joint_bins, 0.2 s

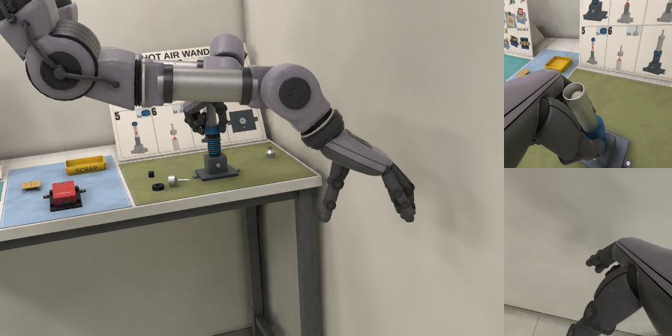R joints 21 -12 62 -16 -46 8, 601 -164 113, 0 0 -100, 100 0 0, 96, tips 15 -12 123, 26 105 124, 5 106 125, -16 106 122, -40 102 103. L joints 6 4 77 -28 -106 156, 365 424 118, 20 28 -94, 89 -46 5, 34, tips 14 -22 124, 23 -70 125, 5 -71 125, -11 -40 66, -27 -38 60. Torso joints 654. Base. Camera 412 -1050 477, 3 95 -30, 100 -5 -7

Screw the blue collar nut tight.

128 128 128 128 128 128 255 128 128 128 128 128 128 128 128 128 128 128 128 128 128 128 132 128 124 132 124 137 48 128 129 128 128 129 128 128 129 128 128 128 128 128 128 128 128 128 128 128
